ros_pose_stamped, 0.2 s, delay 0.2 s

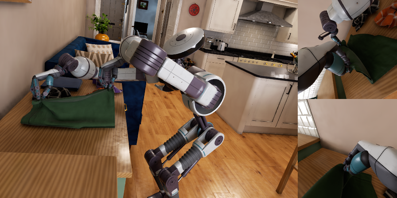R 884 -166 957, 19 52 -83, 98 -16 12, 0, tips 21 45 153, 31 63 155, 6 61 153. L 548 -108 1035, 18 49 -85, -90 44 6, 0, tips 23 -46 154, 31 -66 155, 4 -64 155. Base. Camera 949 1017 1436, -49 -80 -35, -87 46 15
right_pose: {position: {x: 0.8838, y: -0.1665, z: 0.9573}, orientation: {x: -0.719, y: -0.633, z: -0.253, w: 0.139}}
right_gripper: {position: 0.0000}
right_thumb: {thumb_x: 0.0214, thumb_y: 0.0452, thumb_z: 0.1534}
right_index: {index_x: 0.0306, index_y: 0.0632, index_z: 0.1551}
right_middle: {middle_x: 0.0062, middle_y: 0.0615, middle_z: 0.1525}
left_pose: {position: {x: 0.5480, y: -0.1078, z: 1.0351}, orientation: {x: -0.504, y: 0.821, z: 0.165, w: 0.214}}
left_gripper: {position: 0.0000}
left_thumb: {thumb_x: 0.0225, thumb_y: -0.0460, thumb_z: 0.1537}
left_index: {index_x: 0.0312, index_y: -0.0656, index_z: 0.1550}
left_middle: {middle_x: 0.0036, middle_y: -0.0637, middle_z: 0.1548}
base: {forward: 0.0000, left: 0.0000, turn_left: 0.000}

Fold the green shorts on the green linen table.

right_pose: {position: {x: 0.8727, y: -0.2010, z: 0.9394}, orientation: {x: -0.703, y: -0.610, z: -0.319, w: 0.180}}
right_thumb: {thumb_x: 0.0263, thumb_y: 0.0832, thumb_z: 0.1359}
right_index: {index_x: 0.0278, index_y: 0.0362, index_z: 0.1421}
right_middle: {middle_x: 0.0068, middle_y: 0.0531, middle_z: 0.1477}
left_pose: {position: {x: 0.5286, y: -0.1649, z: 1.0016}, orientation: {x: -0.502, y: 0.795, z: 0.209, w: 0.268}}
left_thumb: {thumb_x: 0.0264, thumb_y: -0.0858, thumb_z: 0.1358}
left_index: {index_x: 0.0281, index_y: -0.0402, index_z: 0.1422}
left_middle: {middle_x: 0.0066, middle_y: -0.0506, middle_z: 0.1479}
